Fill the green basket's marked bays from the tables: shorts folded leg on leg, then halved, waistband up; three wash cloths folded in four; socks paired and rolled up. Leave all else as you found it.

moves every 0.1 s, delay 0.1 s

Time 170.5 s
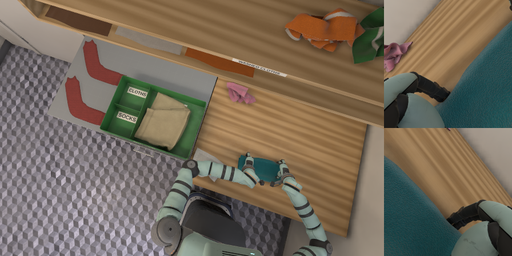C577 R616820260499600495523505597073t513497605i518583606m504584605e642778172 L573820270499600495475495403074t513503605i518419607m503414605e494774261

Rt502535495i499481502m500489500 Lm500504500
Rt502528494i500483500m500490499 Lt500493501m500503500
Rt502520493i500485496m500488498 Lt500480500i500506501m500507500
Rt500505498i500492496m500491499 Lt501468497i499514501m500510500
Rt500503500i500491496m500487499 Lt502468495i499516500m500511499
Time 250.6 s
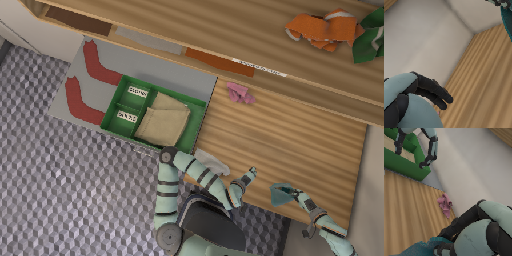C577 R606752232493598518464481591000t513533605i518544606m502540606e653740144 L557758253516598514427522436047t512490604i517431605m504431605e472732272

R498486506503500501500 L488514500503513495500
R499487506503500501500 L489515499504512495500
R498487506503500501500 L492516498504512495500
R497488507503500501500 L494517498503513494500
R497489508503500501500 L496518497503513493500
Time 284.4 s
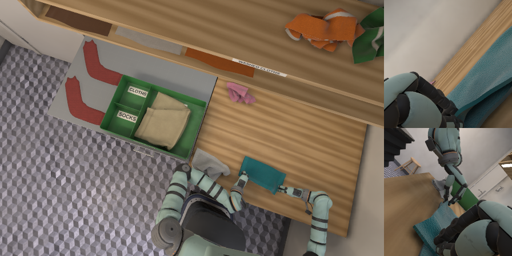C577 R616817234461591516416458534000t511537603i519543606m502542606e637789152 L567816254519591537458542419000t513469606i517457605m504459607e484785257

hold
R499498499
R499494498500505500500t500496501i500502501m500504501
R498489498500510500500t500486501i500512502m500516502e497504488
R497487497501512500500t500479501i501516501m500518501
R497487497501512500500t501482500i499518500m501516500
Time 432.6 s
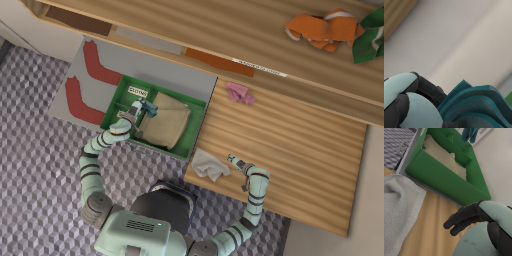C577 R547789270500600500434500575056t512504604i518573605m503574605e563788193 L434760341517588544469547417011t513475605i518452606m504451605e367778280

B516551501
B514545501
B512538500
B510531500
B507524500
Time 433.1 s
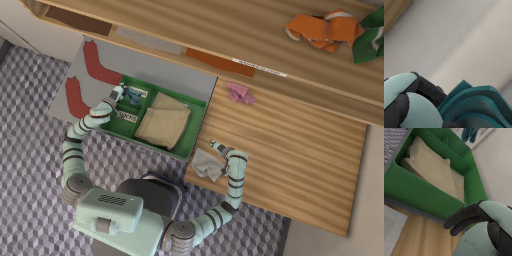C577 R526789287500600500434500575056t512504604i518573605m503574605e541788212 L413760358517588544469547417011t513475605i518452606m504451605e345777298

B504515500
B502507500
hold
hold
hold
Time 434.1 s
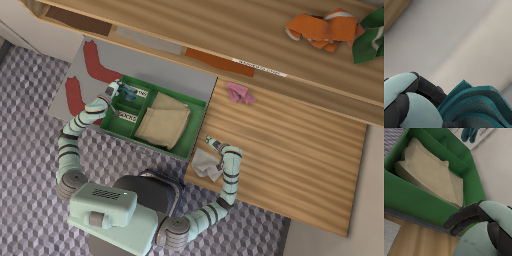C577 R522789291500600500434500575056t512504604i518573605m503574605e535788217 L409760362517588544469547417011t513475605i518452606m504451605e339778303

hold
hold
hold
hold
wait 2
L503501508500498500500
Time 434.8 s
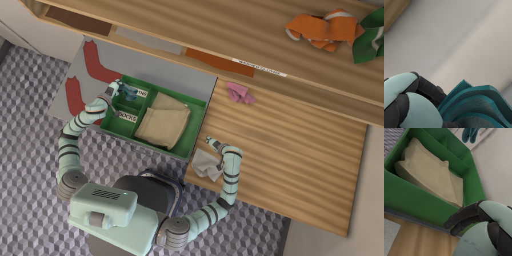C577 R522789291500600500434500575056t512504604i518573605m503574605e535788217 L409760362516588544469547417011t513475605i518452606m504451605e339777303

L507504516500495500500
L508506518500494500500
L507509516500495500500
L505511512500495500500
L503514508500496500500
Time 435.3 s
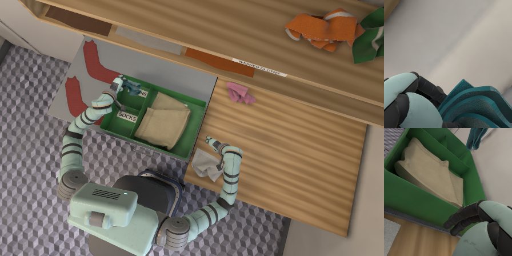C577 R522789291500600500434500575056t512504604i518573605m503574605e535788217 L412764369513588545476547415011t512475605i518452606m504451605e345778305

L502519505501497500500
L501523504501497500500
L501524503
L501523502500499500500
L501521503
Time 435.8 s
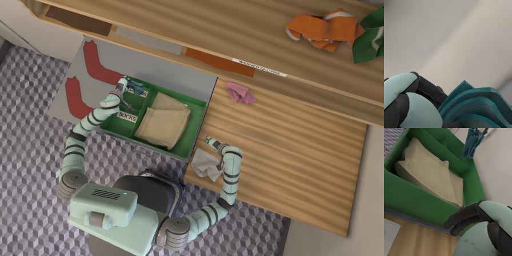C577 R522789290500600500434500575056t512504604i518573605m503574605e535788217 L414775373510588546481547414011t512475605i518452606m504451605e347784302

L501519503
L501517502
L501515502
L501513502
L501511503e499500500
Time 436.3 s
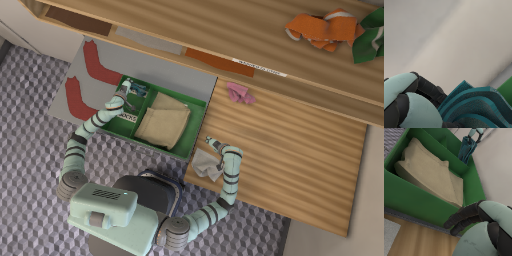C577 R522789291500600500434500575056t512504604i518573605m503574605e535788217 L415787375510588546481547414011t512475605i518452606m504451605e346787299

L501510503
L501508503500501500500
L501506503
L501504503500501500500
L501502501
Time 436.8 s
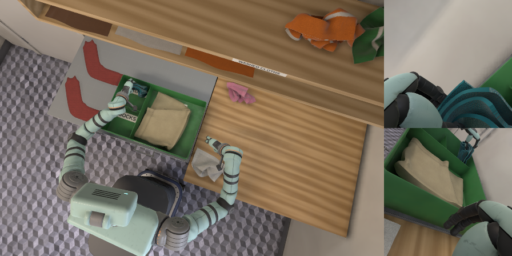C577 R522789291500600500434500575056t512504604i518573605m503574605e535788217 L415793377510588546480547414011t512475605i518452606m504451605e346788299

hold
hold
hold
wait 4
L498502497
L497505494500501500500
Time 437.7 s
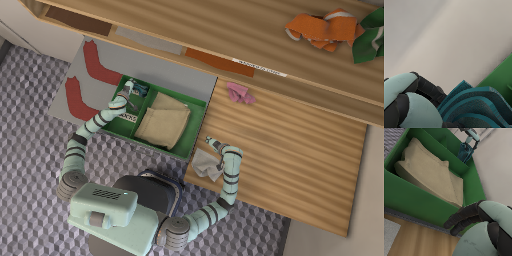C577 R522789291500600500434500575056t512504604i518573605m503574605e535788217 L416794378510588546480547414011t512475605i518452606m504451605e346788299

L497506493500502500500
L496507492499502500500
L496506491498501500500
L496505490498501500500
L495505490498502501500
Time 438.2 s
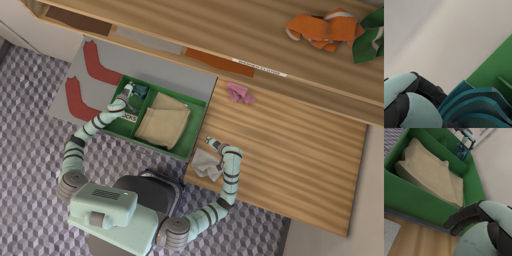C577 R522789290500600500434500575056t512504604i518573605m503574605e535788217 L414798374511589544477546414011t512475605i518452606m504451605e343790296

L495506490497502501500
L495506490496502501500
L495506490495502501500m500501500
L495507490495502501500
L496507491495502502500
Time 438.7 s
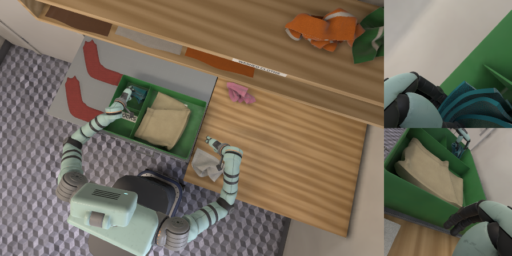C577 R522789291500600500434500575056t512504604i518573605m503574605e535788217 L412802369511592538473540412011t512475605i518452606m504452605e339790294

L496506492495501502500m500501500
L496507492494501501500
L497507493494502502500
L497507493493503502500t500496499
L497507494493502502500
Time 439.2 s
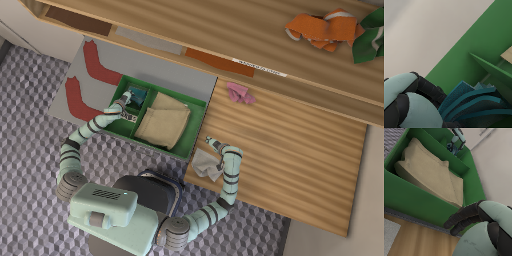C577 R522789291500600500434500575056t512504604i518573605m503574605e535788217 L410807365510595529470531410011t512475605i518452606m504452605e336789293

L497506495494501502500
L498502497496501501500
hold
L500498499
hold
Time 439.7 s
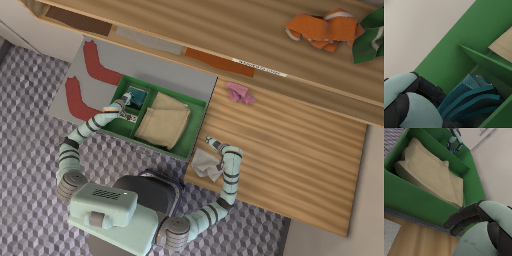C577 R522789291500600500434500575056t512504604i518573605m503574605e535788217 L409810362508598519466521408010t513475605i518452606m504452605e336788293

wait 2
L501500502
L502502504
L502502505
L501502505
hold
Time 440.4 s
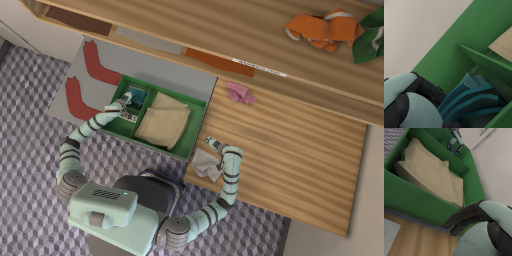C577 R522789291500600500434500575056t512504604i518573605m503574605e535788217 L409811364508598519466520408010t513475605i518452606m504452606e337788294

hold
L500499499501500500500
hold
hold
hold
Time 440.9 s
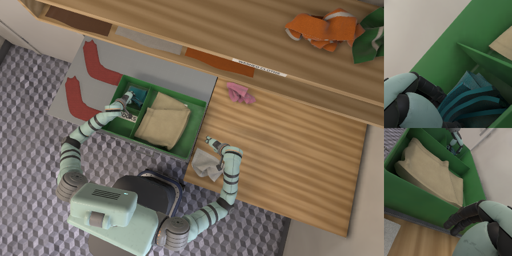C577 R522789290500600500434500575056t512504604i518573605m503574605e535788217 L410812365507598520466521408010t513475605i518452606m504452606e337789294

Lt500498499i500499500m500499500
Lt500501499i500495500m500495500
Lt500502500i500493500m500492500
Lt500502500i500493500
Li500496500
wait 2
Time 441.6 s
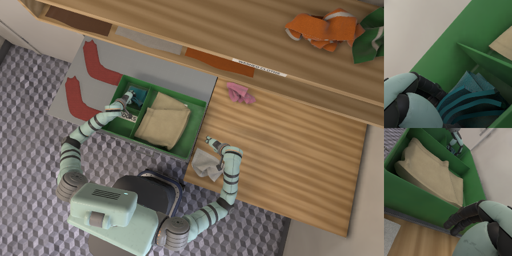C577 R522789291500600500434500575056t512504604i518573605m503574605e535788217 L410812365507598520466521408021t512477605i518444606m504444606e337789294

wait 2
L498496497497500501500
L497495494495500502500
L497493494495500502500
L498491495494500502500
L498490495494500503500
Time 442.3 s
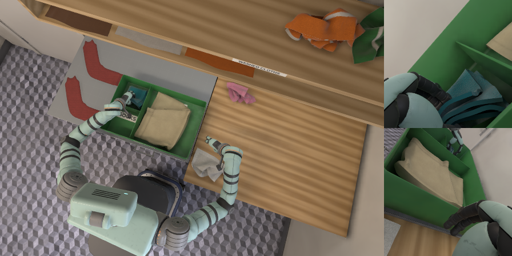C577 R522789291500600500434500575056t512504604i518573605m503574605e535788217 L409811363505599514466515407021t512477605i518443606m504444606e337787295

L498488496494500503500
L499484497494500502500
L499481497494500502500
L499478498495500501500
L499476498
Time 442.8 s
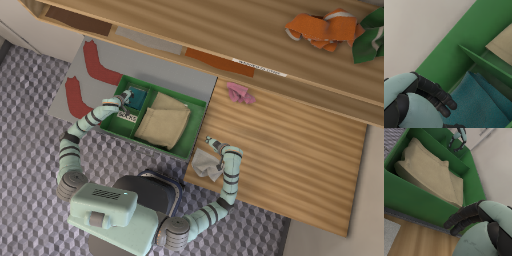C577 R522789291500600500434500575056t512504604i518573605m503574605e535788217 L408804361501600503466503406021t512477605i518443606m504444606e339782300

L499473498499500500500
L500470498
L501469498
L501471498
L500482499
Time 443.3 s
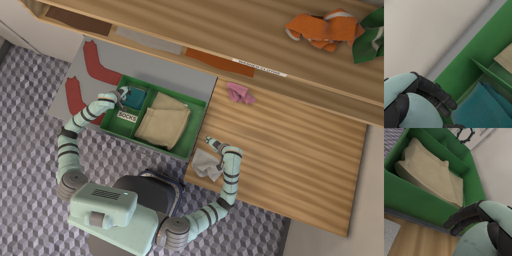C577 R522789291500600500434500575056t512504604i518573605m503574605e535788217 L408789360500600500465500406021t512477605i518443606m504444606e339774305

hold
L499498499
hold
hold
hold
B499498500
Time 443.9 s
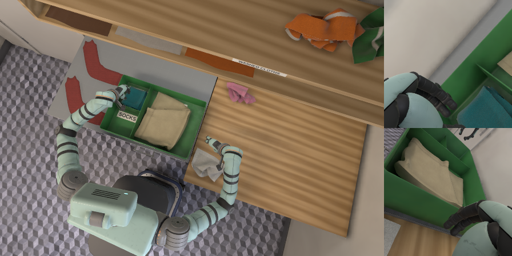C577 R522789291500600500434500575056t512504604i518573605m503574605e535788217 L408785360500600500466500406021t512477605i518443606m504444606e339771306

B498492500
B495484500
B493475500
B490467501
B488460501
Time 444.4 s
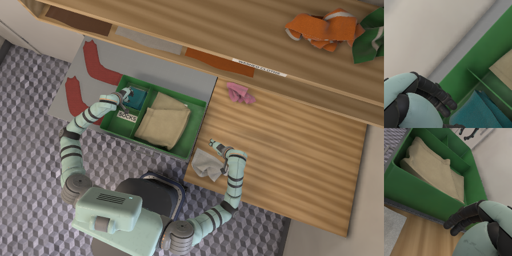C577 R529789285500600500434500575056t512504604i518573605m503574605e541788212 L414785355501600500466500406021t512477605i518443606m504444606e345771302

B486453500
B485448500
B483443501
B482439501
B481436501
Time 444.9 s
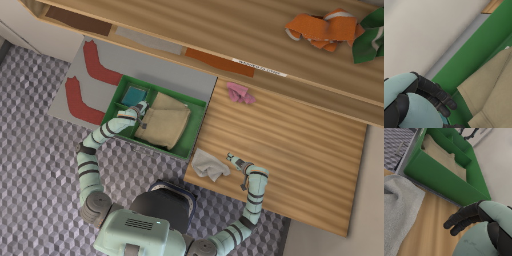C577 R551789266500600500434500575056t512504604i518573605m503574605e562788195 L437785336500600500466500406021t512477605i518443606m504444606e366771284

B481435501
B481435500
B481437500
B481439501
B483441501
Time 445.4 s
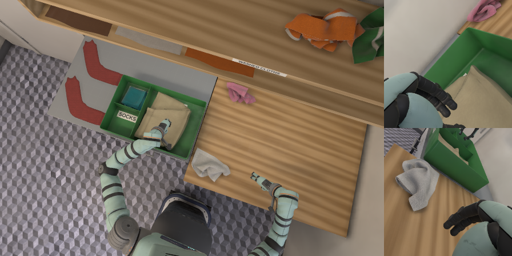C577 R581789242500600500434500575056t512504604i518573605m503574605e591788171 L466785312500600500466500406021t512477605i518443606m504444606e395771260

B484445500
B485451500
B487457501
L497499500500500500500 B490464501
B492472500
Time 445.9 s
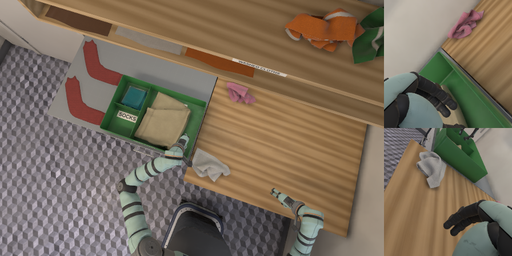C577 R603789224500600500433499575056t512504604i518573605m503574605e615788152 L488785293500600500466500406021t512477605i518443606m504444606e418771240

B494480500
B496488500
hold
hold
hold
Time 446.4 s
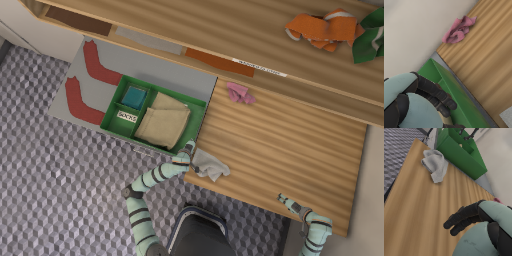C577 R609789219500600500433500575056t512504604i518573605m503574605e623788146 L494785288500600500466500406021t512477605i518443606m504444606e426771234

hold
hold
R488500500502505501500t500501500i500499500m500499500
R474502502504509502500t500507500i500493500m500493500
R467502504505511502500t500512500i500489500m500489500e480521502
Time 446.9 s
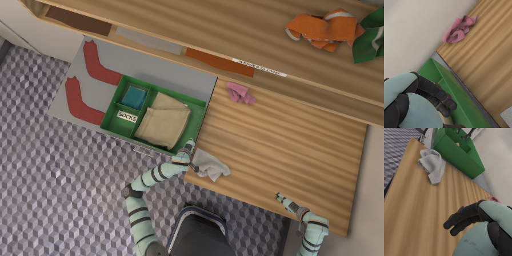C577 R605789220499600502437498578055t512505604i518573605m503573605e622789146 L494785288500600500466500406021t512477605i518443606m504444606e426771234

R465503505505512503500t501508500i499495500m500498500e476523503
R464504505506512503500t501500500i500499500m500499500e474522503
R464505504506512503500t500502500i500498500m500496500e471522502
R463505504506513503500t500508499i500494499m500496499e467522502
R461506505506514503500t501521496i499486498m501493499e463522502
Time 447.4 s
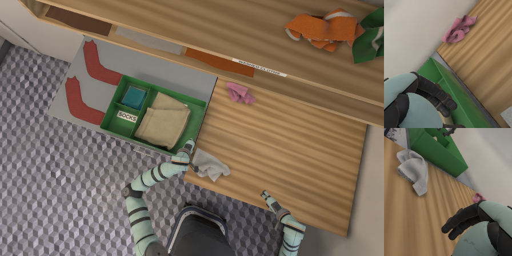C577 R585792224496599513457486589038t513513605i518564605m503565605e609801146 L494785288500600500466500406021t512477605i518443606m504444606e426771234

R460507506506514503500t500501500i500499500m501500500e460521501
R459507506507514503500i500504501m500500501e458520499
R459507507507514502500e467514497
R458507507507514501500e478508498
R456508507507514501500e488503501
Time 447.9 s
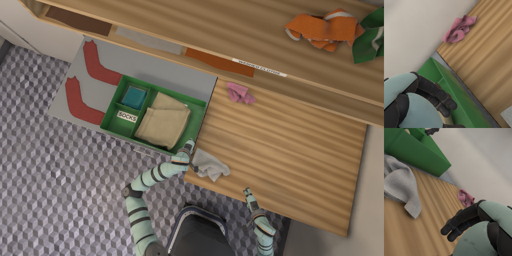C577 R562797228496596526484474595032t513517604i517562605m503563605e588812146 L494785288500600500466500406021t512477605i518443606m504444606e426771234

R454510507508514500500e494499508
R454511507508513500500e495496515
R456511508507513500500e491495519
R460511508507513500500e480498516
R465512506507512500500e472502508
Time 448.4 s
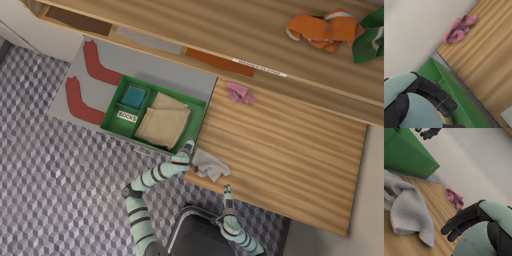C577 R537803234505592539509461591033t513517604i517562605m503562605e581811152 L494785289500600500466500406021t512477605i518443606m504444606e426771234

R473511505507511500500e473502504
R480511505506510500500e479501503
R485512505505507500500
R488512505504505499500
R492511504504504499500
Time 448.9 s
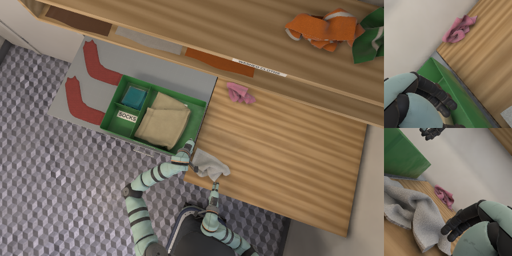C577 R524811238514587547525450583033t513517604i517562605m503562605e568812155 L494785288500600500466500406021t512477605i518443606m504444606e426771234

R495510503504504499500
R498506501
hold
hold
hold
hold
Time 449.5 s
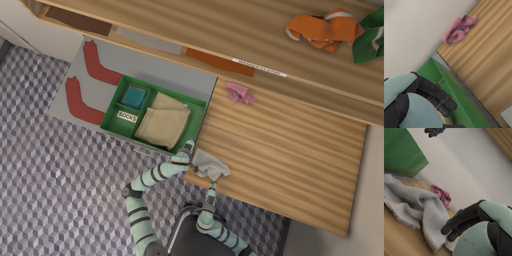C577 R522815239517585550528447580033t513517604i517562605m503562605e565812155 L494785288500600500466500406021t512477605i518443606m504444606e426771234

hold
R502499499
hold
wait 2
R502500501
R503501505
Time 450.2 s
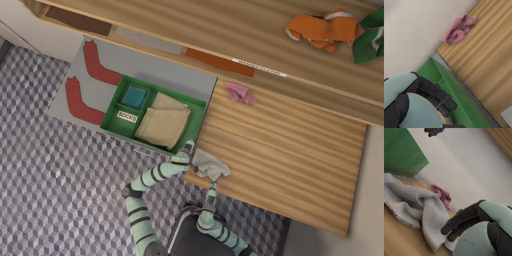C577 R523815239517585550528447580033t513517604i517562605m503562605e566812155 L494785288500600500466500406021t512477605i518443606m504444606e426771234

R503502507
R503502507
R504501507
R504500508
R503500509
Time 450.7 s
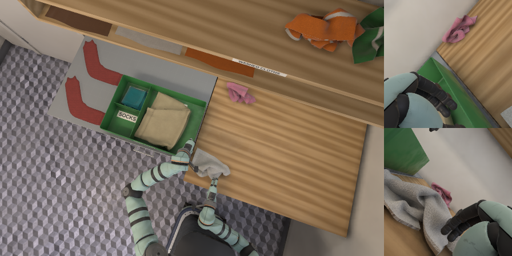C577 R525816244517585550528447580033t513517604i517562605m503562605e567811157 L494785288500600500466500406021t512477605i518443606m504444606e426771234

R504500509
R504499508e504495509
R504498507
R503496505
R501495502
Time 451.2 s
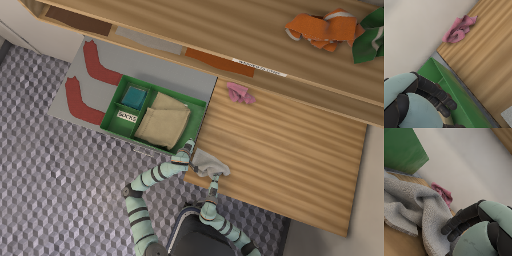C577 R526817249518585550528447580033t513517604i517562605m503562605e568809161 L494785288500600500466500406021t512477605i518443606m504444606e426771234

R500496500
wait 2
Rt500503500i500497500m500497500
Rt500505500i500495500m500495500
Rt500505500i500495500m500495500
Rt500505500i500494500m500495500
